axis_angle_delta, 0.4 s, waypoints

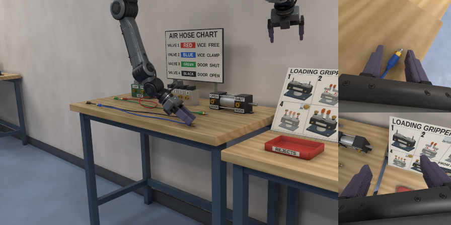R 274 -159 1206, 65 16 -75, 31 -95 6, 94. L 97 172 880, 26 -71 -65, -94 -35 0, 43. Base. Camera -1043 -644 1230, 76 62 -22, 62 -78 -4

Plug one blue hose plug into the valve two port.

right position: -0.1 0.1 -0.1; rotation: -0.02 -0.09 1.00 0.4
left position: 0.0 -0.3 -1.0; rotation: 0.19 -0.98 0.02 0.6
base: 0.0 0.0 0.0
